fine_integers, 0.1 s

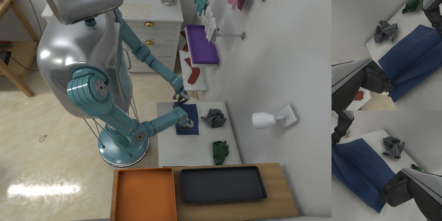R 463 -127 40, -24 0 -97, 97 0 -24, 0, tips 14 37 124, 22 47 125, 4 47 124. L 468 73 41, -24 0 -97, -97 1 24, 0, tips 13 -37 125, 17 -51 125, 5 -52 126. Base. Camera 239 -595 1079, 10 50 -86, 99 -7 8
46330,-12718,4036,-20934,-20883,2564,0,1445,3658,12385,2197,4736,12469,434,4728,12417,46779,7284,4083,20852,-20970,-2564,0,1317,-3745,12547,1687,-5105,12550,523,-5188,12603,0,0,0

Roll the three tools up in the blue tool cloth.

46896,-12775,3628,-21045,-20993,2374,8,1713,5740,11584,1916,3415,11885,475,4176,12120,47304,7363,3676,20959,-21078,-2365,0,1755,-6402,11474,1971,-3505,11884,513,-4317,12082,6,11,0
